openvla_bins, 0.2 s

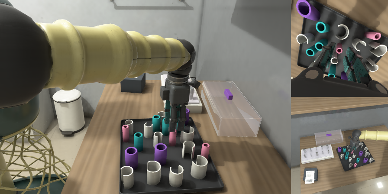R 96 83 757, -1 88 47, 20 46 -87, 36. Base. Camera 526, 0 -88 -47

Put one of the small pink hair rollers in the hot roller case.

127 143 135 128 128 128 82 128 128 128
